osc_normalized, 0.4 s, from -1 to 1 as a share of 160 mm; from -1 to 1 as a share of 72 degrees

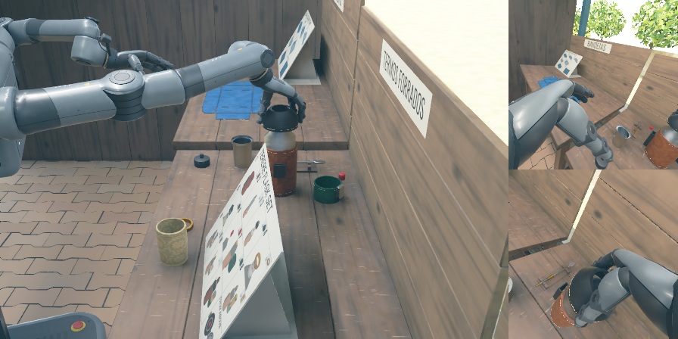R 801 -48 229, 1 9 -100, 100 0 1, 93, tips 17 -8 123, 28 100 125, 6 103 125, -17 97 121. L 512 241 295, 65 -48 -59, -67 -73 -14, 96, tips 17 13 122, 29 -106 124, 6 -107 125, -18 -107 121. Base. Camera 323 -1299 750, 27 85 -46, 95 -31 -1

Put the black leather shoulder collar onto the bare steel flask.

[0.006, -0.004, -0.209, 0.000, 0.000, 0.000, -0.63, -0.004, -0.008, 0.000, 0.000, 0.000, 0.000, 0.000, 0.000, 0.000, 0.000, 0.000, 0.000, 0.000, 0.000, 0.000, 0.000, 0.000, 0.000, -1.00, 0.000, 0.000, 0.000, 0.000, 0.000, 0.000, 0.000, 0.000, 0.000, 0.000, 0.000, 0.000, 0.000, 0.000, 0.000]
